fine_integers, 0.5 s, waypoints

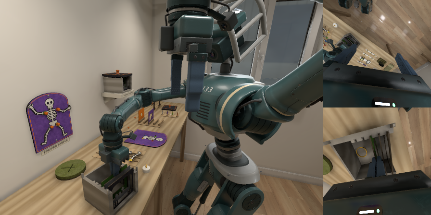R 468 99 116, 1 1 -100, -77 64 0, 1. L 292 337 474, 0 0 -100, 0 100 0, 110. Base. Camera 370 621 537, -13 -95 -29, -99 13 3
46776,9904,11600,-13266,28368,124,123,29201,33685,47426,5,31411,-1,11000,0,0,0

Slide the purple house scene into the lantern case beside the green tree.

46786,9912,11599,-13266,28372,131,1623,29202,33688,47425,5,31411,-3,11000,-12,-10,0
